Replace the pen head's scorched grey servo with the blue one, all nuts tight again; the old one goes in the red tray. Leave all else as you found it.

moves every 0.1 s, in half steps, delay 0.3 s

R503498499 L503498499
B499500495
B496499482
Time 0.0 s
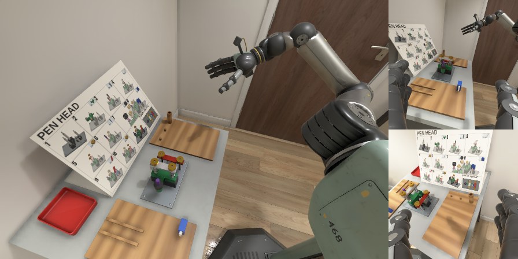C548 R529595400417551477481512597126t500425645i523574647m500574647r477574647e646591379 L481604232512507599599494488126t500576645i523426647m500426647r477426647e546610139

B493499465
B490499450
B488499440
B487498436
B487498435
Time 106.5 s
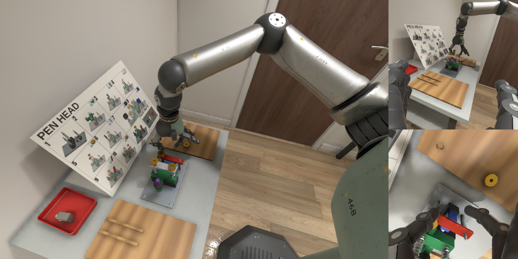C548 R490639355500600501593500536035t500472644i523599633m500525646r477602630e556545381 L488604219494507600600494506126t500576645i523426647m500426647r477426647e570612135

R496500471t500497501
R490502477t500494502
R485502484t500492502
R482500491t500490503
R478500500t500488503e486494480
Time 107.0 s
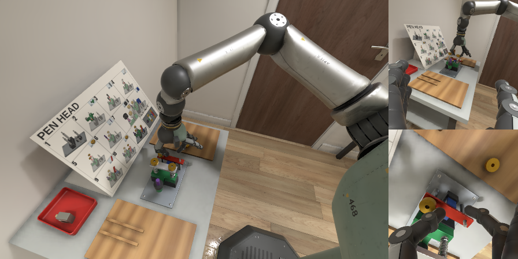C548 R491638348500600500593500537027t500480643i523599633m500525646r477603629e554546379 L488604219494507600600494506126t500576645i523426647m500426647r477426647e570611134

R477500509t500487503e489494483
R481500521t500487503e493502491
R487502529
R495500530
R500498528t500501500
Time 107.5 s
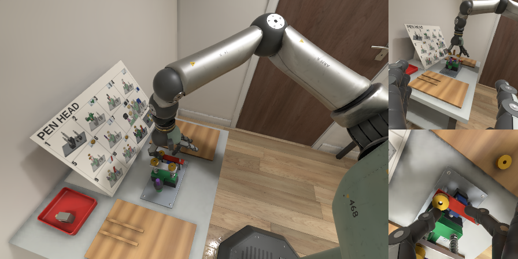C548 R486639347500600500592500538038t500468646i523599633m500525646r477603629e551545375 L488604218494507600600493506126t500576645i523426647m500426647r477426647e570612134

R506498524t500503499
R511498521t500505499
R516498515t500507498
R518498509t500507498
R521500501t500508498
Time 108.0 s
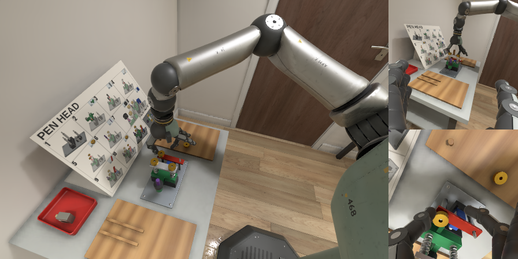C548 R486639354500600500593500538042t500465646i523599633m500525646r477603629e553545377 L488604219494507600600494506126t500576645i523426647m500426647r477426647e570612135

R522498493t500508498
R521498484t500507499
R516498474
R509498469
R503500469t500498501
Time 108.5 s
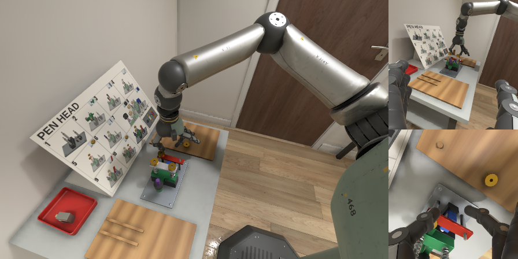C548 R490639355500600501593500537034t500472644i523599633m500525646r477603629e555545380 L488604219494507600600494506126t500576645i523426647m500426647r477426647e570612135

R496500471t500495501
R490500475t500493502
R486500482t500491502
R482500491t500490503
R480500501t500488503
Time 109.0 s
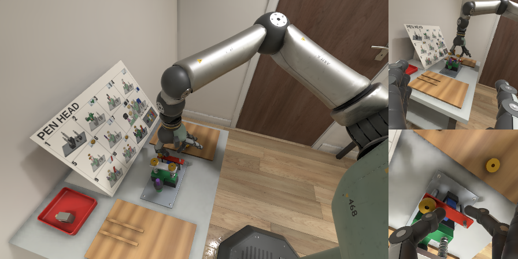C548 R491639348500600500593500537027t500480643i523599633m500525646r477603629e554545378 L488604219494507600600494506126t500576645i523426647m500426647r477426647e570612134

R479500511t500488502
R481500521t500489502
R488500525
R495498518t500498500
Rt500502499
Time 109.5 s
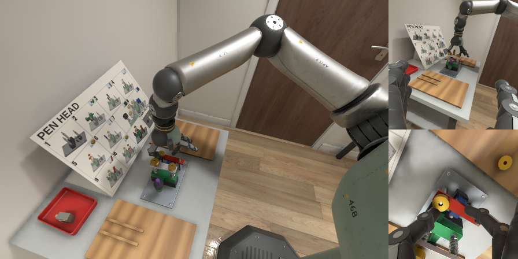C548 R486639347500600500592500538038t500469646i523599633m500525646r477603629e551545375 L488604218494507600600493506126t500576645i523426647m500426647r477426647e570612134

Rt500504499
Rt500505499
Rt500506499
Rt500507499
Rt500508499
